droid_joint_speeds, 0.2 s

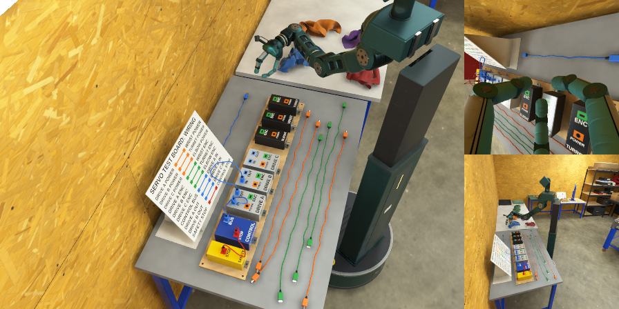R joints 15 40 57 90 -105 97, 573 89 237, -1 74 -67, 0 -67 -74, 31, tips 0 -24 152, 21 12 152, -21 12 152. Torso joints 765. Base. Camera -548 1128 1556, 50 -38 -78, -65 -76 -5

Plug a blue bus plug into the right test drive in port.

[0.00, 0.00, 0.00, 0.00, 0.00, 0.00, 0.79, 0.000, 0.000, 0.000, 0.000, 0.000, 0.000, 0.000, 0.000, 0.000, 0.000, 0.001, 0.000, 0.01]
